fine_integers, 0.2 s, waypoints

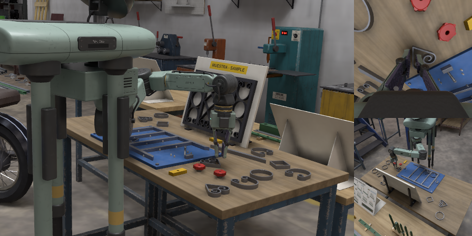R 578 -178 896, 0 0 -100, -66 75 0, 13. Base. Camera -737 -1017 1359, 76 61 -22, 63 -78 4
57847,-17837,89634,-11037,29404,23,1298,0,0,0

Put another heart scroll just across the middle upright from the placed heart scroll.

57849,-17850,89665,-10995,29433,23,1300,4,3,1
